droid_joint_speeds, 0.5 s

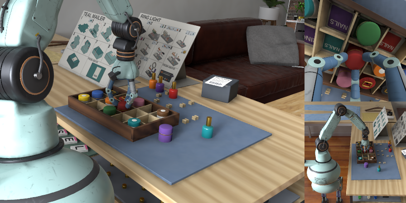R joints 69 27 114 17 37 -80, 138 -421 67, 0 0 -100, 100 -4 0, 34, tips 0 -25 146, 21 12 146, -21 13 146. Torso joints 188. Base. Camera -789 271 518, 70 -62 -36, -64 -76 6

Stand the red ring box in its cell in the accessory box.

[0.00, 0.01, 0.00, 0.00, -0.01, 0.00, 0.70, 0.000, -0.030, 0.009, 0.034, 0.021, 0.013, -0.033, 0.021, 0.013, 0.000, 0.000, 0.000, 0.000]
